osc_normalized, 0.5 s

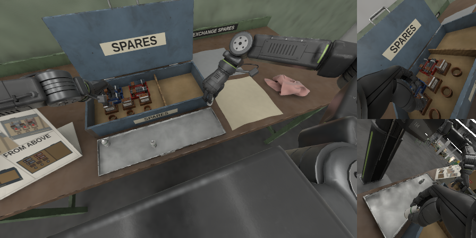R 405 -266 126, 0 1 -100, -29 96 1, 10, tips 13 27 105, 20 49 105, 5 50 106, -9 36 47, -18 35 43. L 523 109 142, 7 -3 -100, -92 37 -7, 29, tips 13 -19 104, 20 -60 106, 5 -60 106, -8 -34 55, -18 -33 50. Base. Head -20 58. Camera 118 -24 542, 50 -18 -85, -34 -94 0

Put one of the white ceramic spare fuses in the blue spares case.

[0.093, 0.224, 0.016, 0.001, 0.004, -0.068, 1.00, 0.000, 0.000, 0.000, 0.000, 0.000, 0.000, 0.000, 0.000, 0.000, 0.000, 0.000, 0.000, 0.000, 0.000, 0.000, -0.099, 0.077, -0.013, 0.024, 0.013, -0.346, 0.04, -0.001, 0.032, 0.000, 0.000, -0.030, -0.006, 0.000, -0.037, -0.006, 0.000, 0.000, 0.000, 0.000, 0.000, 0.000, 0.000, 0.000, 0.000, 0.000, 0.000]
